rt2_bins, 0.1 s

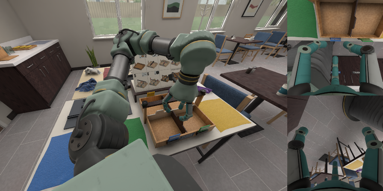R 307 -440 228, 5 16 -99, 9 98 16, 142, tips 0 -82 147, 71 41 147, -71 41 147. L 329 225 234, 0 0 -100, 96 26 0, 50, tips 0 33 146, 29 -16 147, -29 -16 146. Base. Head 58 40. Camera 69 71 547, 40 65 -64, 85 -53 0

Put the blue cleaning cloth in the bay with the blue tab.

0 129 130 124 134 127 131 0 128 128 128 128 128 128 128 128 128 128 128 128 128 128 128 165 128 128 128 128 128 128 128 128 128 128 128 128 128 128
